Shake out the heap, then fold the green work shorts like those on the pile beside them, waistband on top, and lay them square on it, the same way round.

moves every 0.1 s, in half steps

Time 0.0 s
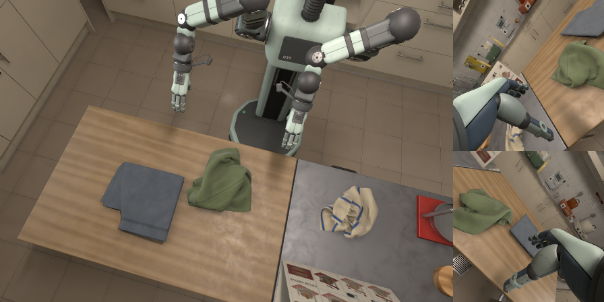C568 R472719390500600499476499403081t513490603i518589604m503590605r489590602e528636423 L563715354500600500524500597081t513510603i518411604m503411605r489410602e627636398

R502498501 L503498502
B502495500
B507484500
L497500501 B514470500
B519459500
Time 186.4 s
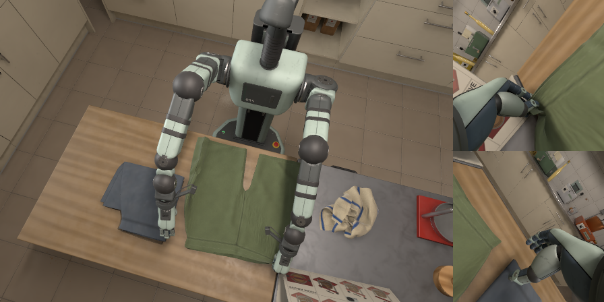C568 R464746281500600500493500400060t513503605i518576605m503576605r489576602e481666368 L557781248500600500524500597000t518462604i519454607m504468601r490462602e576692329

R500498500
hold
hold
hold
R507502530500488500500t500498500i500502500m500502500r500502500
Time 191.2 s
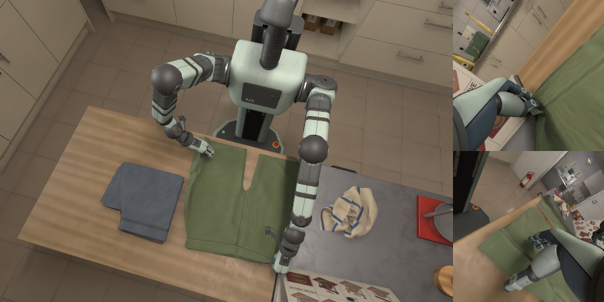C568 R484781363500600500597500476081t512490603i518589604m503589605r489590603e465667374 L557780248500600500524500597000t518462604i519454607m504468601r490462602e576692329

R501508503
R501508503
R502508501
R502508501
R502508501
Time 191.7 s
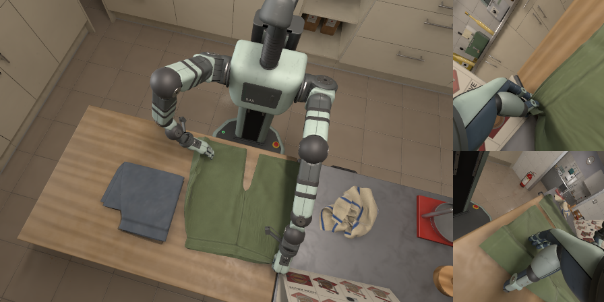C568 R484783363500600500597500476081t512490603i518589604m503589605r489590603e464670373 L557780248500600500524500597000t518462604i519454607m504468601r490462602e576692329

R501508503
R501498503
Rm501501500 L502498501
Rm501501500
hold
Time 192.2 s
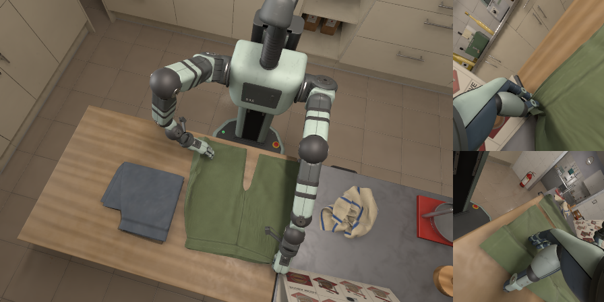C568 R484783363500600500597499476081t512490603i518589604m503589605r489590603e464670373 L557780248500600500524500597000t518462604i519454607m504468601r490462602e576692329

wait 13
Rm500500501
hold
hold
hold
hold
Rm500500499
hold
hold
hold
hold
hold
hold
hold
hold
hold
Rm501500501
hold
hold
R502500501
hold
hold
hold
Rm500501499
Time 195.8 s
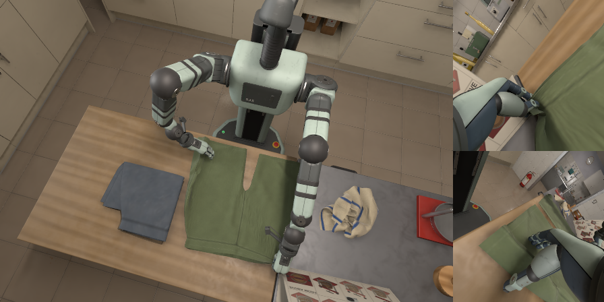C568 R484783363500600499597499476081t512489603i518589604m504589606r489590603e464670373 L557780248500600500524500597000t518462604i519454607m504468601r490462602e576692329

R493498503
R480496506
R471496508
R469496509m500499500 L501498503
R466498510
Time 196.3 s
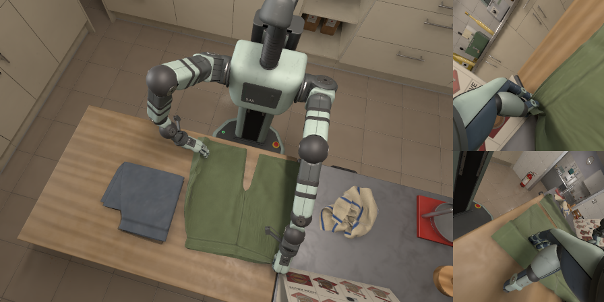C568 R478783365500600500597500476081t512489603i518589604m504590605r489590603e461669375 L557780248500600500524500597000t518462604i519454607m504468601r490462602e576692329

R468500511
R469500509
R469498509
R469498509
R469498509
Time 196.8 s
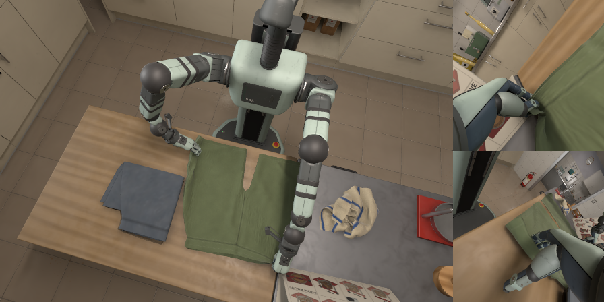C568 R468783367500600500597500476081t512489603i518589604m504590605r489590603e456670378 L557780248500600500524500597000t518462604i519454607m504468601r490462602e576692329

R468500511
R468500511
R468500511
R469498509
R469498509
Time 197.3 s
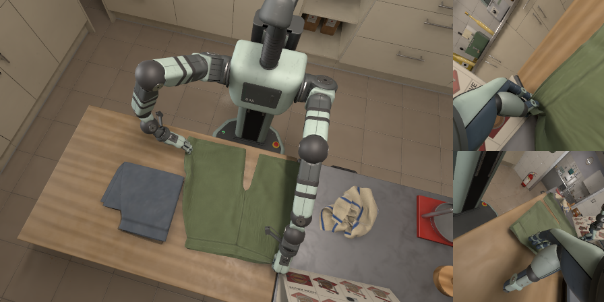C568 R459783370500600500597500476081t512489603i518589604m504590605r489590603e452671381 L557780248500600500524500597000t518462604i519454607m504468601r490462602e576692329

R469498509
R471492508
R480476506
R484462504
R486458503
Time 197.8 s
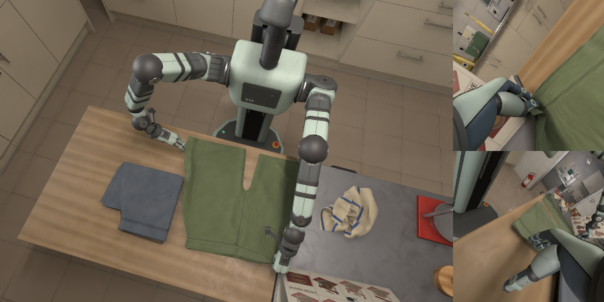C568 R452777371500600499597500476081t512489603i518589604m504590605r489590603e450669385 L557780248500600500524500597000t518462604i519454607m504468601r490462602e576692329

R488454500
R494448494
R498444492
R501442491
R501454491
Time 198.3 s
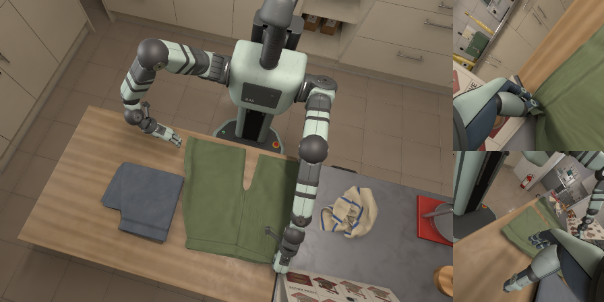C568 R450763369500600499597500476081t512489603i518589604m504590605r489590603e455660391 L557780248500600500524500597000t518462604i519454607m504468601r490462602e576692329

R500476496
hold
hold
hold
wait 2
R505500503
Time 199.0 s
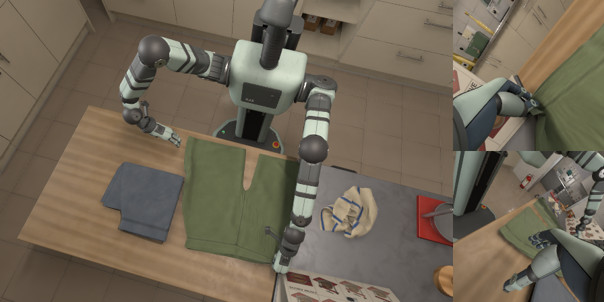C568 R450761369500600500597500476081t512489603i518589604m504590605r489590603e456658392 L557780248500600500524500597000t518462604i519454607m504468601r490462602e576692329

hold
hold
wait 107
Li495532481
R511494497500498500500t500508501i500493501m500496500r500497500 L501496503496504502500
R528486484502492501500t500511501i500489501m500492500r500493500 L499494506490510505500
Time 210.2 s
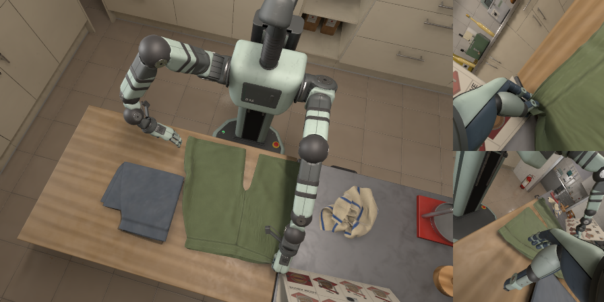C568 R452761368500600500597500477080t513493604i518585605m504587605r489588603e457658392 L556780248498600498526503596000t518462604i519454607m504468601r490462602e576692330

R543478475502488501500t500513501i500488501m500490500r500491500 L498492508484516507500
R547474472500486500500t500512500i500489500m500489500r500490499 L496490507484518507500
R547474472500486500500t500506500i500494500m500489500r500489500 L496490507484518507500
R544476473500488500500t500505500i500495500m500495500r500495500 L495492509483518508500
R544478473498488499500m500495500r500496500 L495492509483518508500
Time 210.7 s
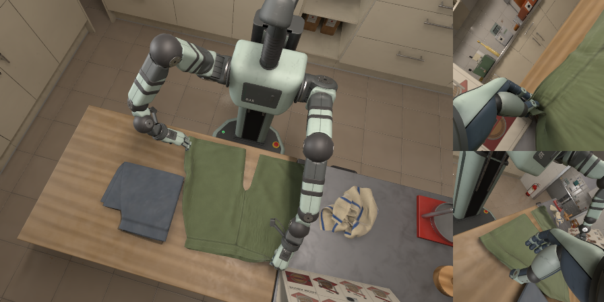C568 R464754360500600501599500490053t513507604i518572605m504573605r489575602e466654390 L555778249490598483541519589000t517462604i519454607m504468601r490462602e579689330

R545476471498486499500t500507500i500497500m499500500r500496500 L496490507481518507500
R545476471500486500500t500501500i500499500m500499500r500499500 L496490507482518506500
R544476473500486500500m500498500r500498500 L496492507484518507500
R534480479500490500500 L496494507487514506500
R518490490 L500496504493506503500
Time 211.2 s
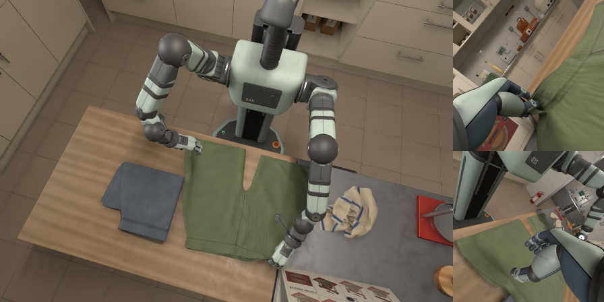C568 R475749352499600501600501501049t513509604i518570605m504571605r489572602e472652388 L553776250481594472552534578000t517462604i519454607m504468601r490462602e582689329

hold
L499498502499502502500
hold
hold
R501500503500498500500
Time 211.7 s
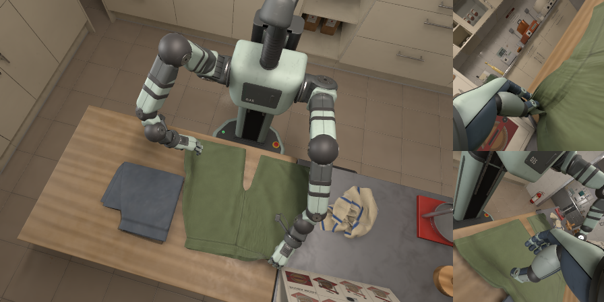C568 R475749352500600500600500501049t513508604i518570605m504570605r489571602e472652388 L553776250480594471553535578000t517462604i519454607m504468601r490462602e583689329

hold
L502500501
hold
hold
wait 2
L502498501500498500500 B499501498
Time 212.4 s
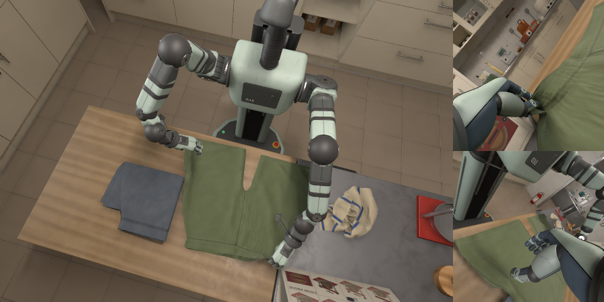C568 R475749352500600501600500502049t513508604i518570605m504570605r489571602e472652388 L553776250481594472552534578000t517462604i519454607m504468601r490462602e583690328

L505498499 B498502496
L508498498500498500500 B497504494
L511498497500496500500 B496505491
L514498497 B495506489
L515498495499496502500 B494507488
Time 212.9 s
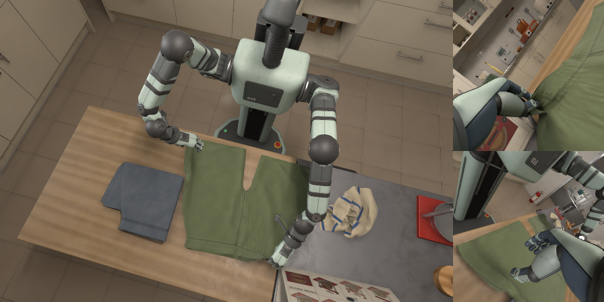C568 R475749356500600501600500499049t513508604i518570605m504570605r489571602e474652392 L553776250481594472553534578000t517462604i519454607m504468601r490462602e583690329

L517498492500494500500 B493509486
L520498491498494499500 B492510484
L521498492498494499500 B491510483
L521500492500492500500 B491510482
L521498489500492500500 B490511480
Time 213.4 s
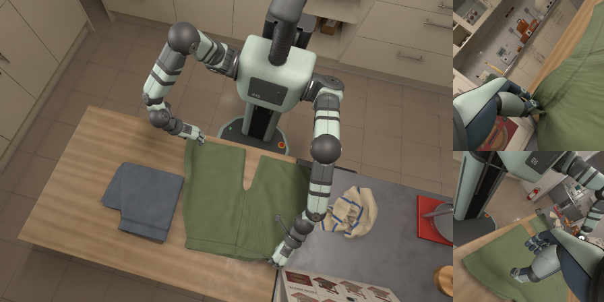C568 R477749365500600500600500492049t513508604i518570605m504570605r489571602e478652399 L553776250481594472552534578000t517462604i519454607m504468601r490462602e585690329

L522498490500492500500 B490512479
L525498490499492502500 B490512480
L525498490499492502500 B490513479
L523500488500492500500 B490512479
L523498488498492499500 B490512479
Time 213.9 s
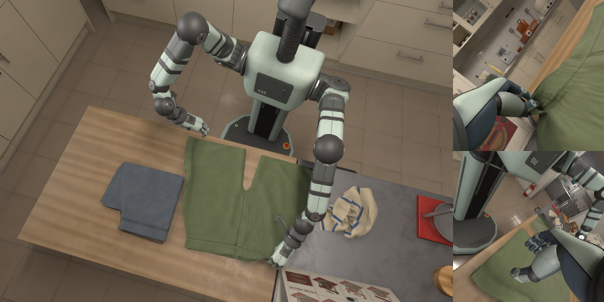C568 R481749374500600501599500484049t513508604i518570605m504570605r489571602e484652409 L553776250481594472553534578000t517462604i519454607m504468601r490462602e587691329

L522498490498492499500 B490512480
L522496490500492500500 B490512480
L522498490500492500500 B491511481
L520498491500492500500 B491510482
L517498492500494500500 B492510484
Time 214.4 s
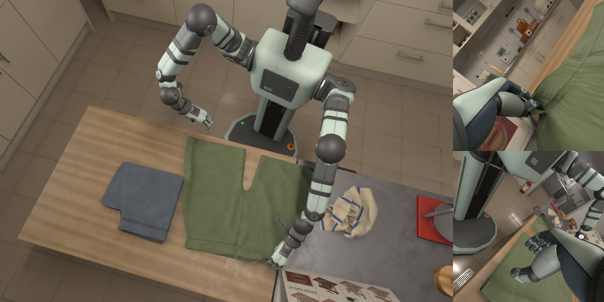C568 R484749383500600501597500477049t513508604i518570605m504570605r489571602e490652417 L552776250481594472552534578000t517462604i519454607m504468601r490462602e589691330

L516498493500494500500 B493509485
L516500493 B494508487
L513500494499496502500 B494506489
L509498496499496502500 B495505491
L507496500 B496504492
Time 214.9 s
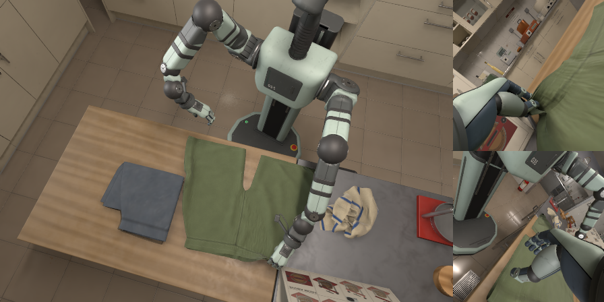C568 R487749388500600501596500473049t513508604i518570605m504570605r489571602e494652422 L552776250480594472552535578000t517462604i519454607m504468601r490462602e591691329

L505496499498498499500 B498503494
B499502497
L502500501
L504500500500500500500
B499501499
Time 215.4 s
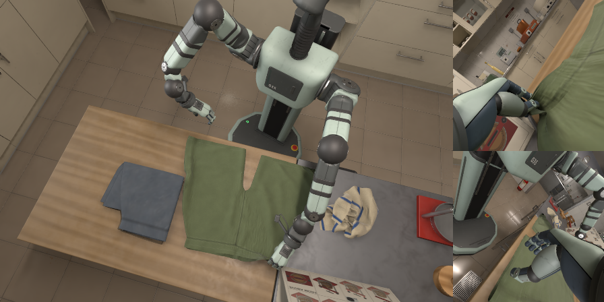C568 R487749389500600501596500472049t513508604i518570605m504570605r489571602e495652423 L553776250481594471552534578000t517462604i519454607m504468601r490462602e591691329

B498503498
L502496501500498500500 B497504497
B497504497
L500498500 B497505496
L498500499500498500500 B497506495
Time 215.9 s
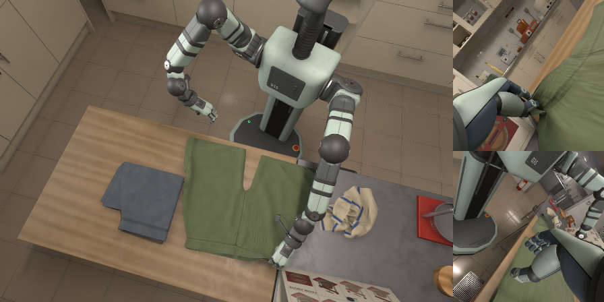C568 R489749390500600501596500470049t513508604i518570605m504570605r489571602e498652425 L553776250481594472553534578000t517462604i519454607m504468601r490462602e592691329

B496506494
L501498498499498502500 B495507494
L501496498499498502500 B495508494
L501498498500496500500 B494509493
L499500497 B494509492
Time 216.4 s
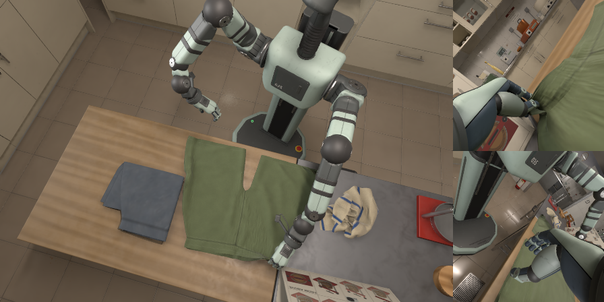C568 R494749393500600501595500468049t513508604i518570605m504570605r489571602e502652427 L553776250481594472552534578000t517462604i519454607m504468601r490462602e594691329

L498498499500498500500 B494510491
L499498497500496500500 B493511491
L499498497 B492511491
L499498497497496501500 B492512490
L499496497497496501500 B493512490
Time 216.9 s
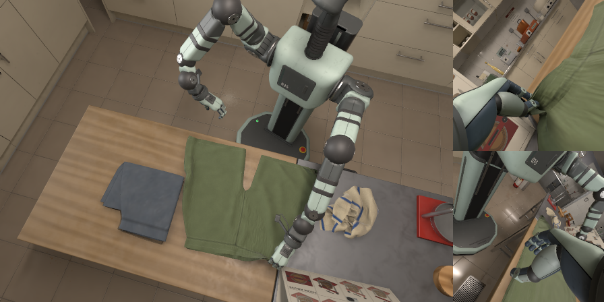C568 R499749396500600501594500465049t513508604i518570605m504570605r489571602e509652430 L553776250481594471552535578000t517462604i519454607m504468601r490462602e596692329

L498498496500496500500 B492513490
L500500496500496500500 B492513489
L499500497500496500500 B492513489
L499498497500496500500 B491513489
L498498496500496500500 B491514489
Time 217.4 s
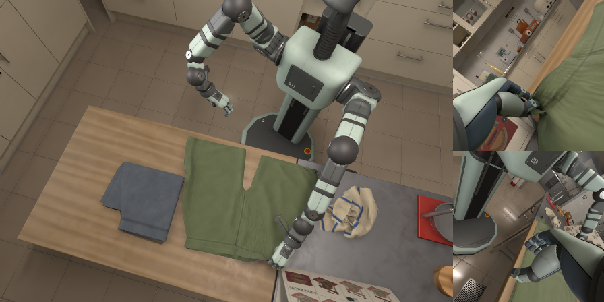C568 R506749399500600501592500461049t513508604i518570605m504570605r489571602e518652433 L553776250481594472553534578000t517462604i519454607m504468601r490462602e600692329

L499498497500496500500 B491514488
L498498496500494500500 B491515488
L498498496 B491514488
L498498496497496501500 B491514488
L500498496497494501500 B491514488
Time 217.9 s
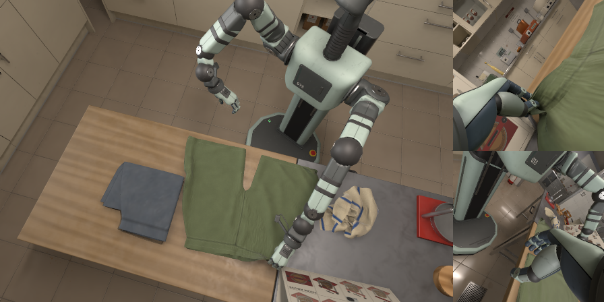C568 R514749403500600501590500456049t513508604i518570605m504570605r489571602e527652436 L553776250481594471552535578000t517462604i519454607m504468601r490462602e603694328

L498496496500496500500 B491514489
L500498496500496500500 B491514489
L499500497500496500500 B491514489
L498498496500496500500 B492514488
L500498496500496500500 B492513489
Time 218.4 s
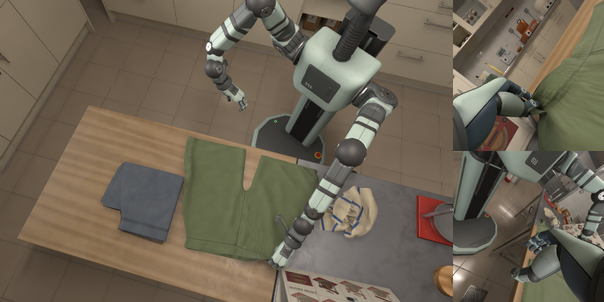C568 R522749406500600501588500453049t513508604i518570605m504570605r489571602e536652438 L553776250481594472553534578000t517462604i519454607m504468601r490462602e606695328

L498498496500496500500 B492513489
L499498497499496502500 B492512490
L499498497499496502500 B492512490
L499498497500496500500 B493511491
L499498497498496499500 B493511491
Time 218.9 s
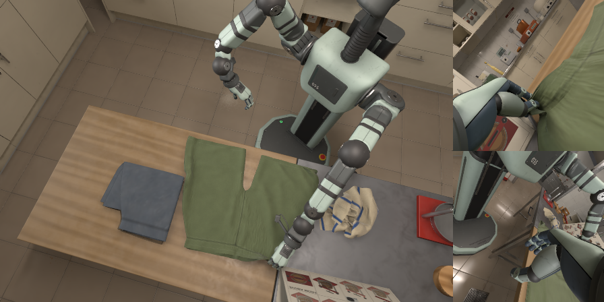C568 R528749408500600501586500449049t513508604i518570605m504570605r489571602e544652440 L553776250481594472552534578000t517462604i519454607m504468601r490462602e609696327

L499498497 B493511491
L498498499500498500500 B494510492
L501498498500496500500 B495509493
L501500498 B495508493
L498498499500498500500 B495507493
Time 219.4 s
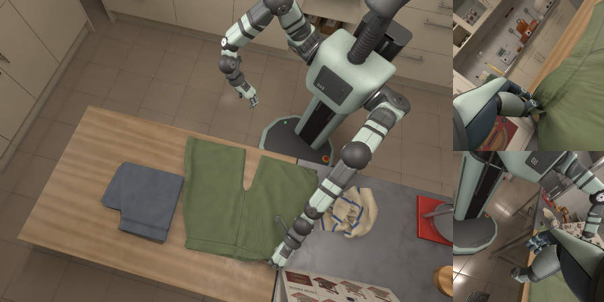C568 R534749410500600501585500447049t513508604i518570605m504570605r489571602e550652441 L553776250481594472553534578000t517462604i519454607m504468601r490462602e612697327

L498496499 B495507494
L500498500499498502500 B496506495
L503498499 B497505496
L501498498 B497504497
B498504497
